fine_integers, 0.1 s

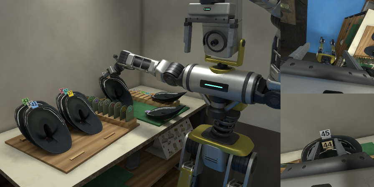R -141 -883 198, 0 -82 -57, -100 0 0, 45. L 395 84 531, 0 0 -100, 0 -100 0, 110. Base. Camera 1032 365 628, -74 -60 -31, -63 78 1
-14056,-88330,19843,16429,-16400,8600,4511,39487,8426,53115,31400,16,4,11000,0,0,0

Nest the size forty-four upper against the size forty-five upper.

-14041,-88292,19812,16395,-16366,8631,5552,39485,8420,53122,31399,14,5,11000,-14,-1,-2
